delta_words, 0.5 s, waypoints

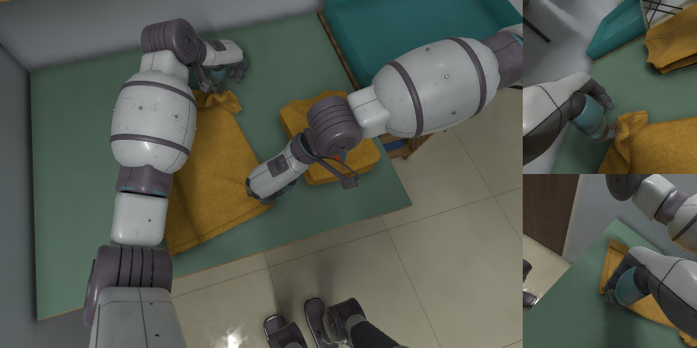R 30 690 223, -3 100 -2, -95 -3 -32, 0, tips 19 47 153, 27 63 155, 6 59 154. L -79 678 546, -4 100 9, -71 3 -70, 37, tips 21 -29 153, 30 -87 155, 6 -87 155. Base. Camera 721, 2 93 38, 100 -2 0

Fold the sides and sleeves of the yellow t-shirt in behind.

R right 0 open 1t505527489i501480491m501493496 L left 1 down 17 near 2 tipaway 0 close 1t500499501i500500500m500500500 B500500500
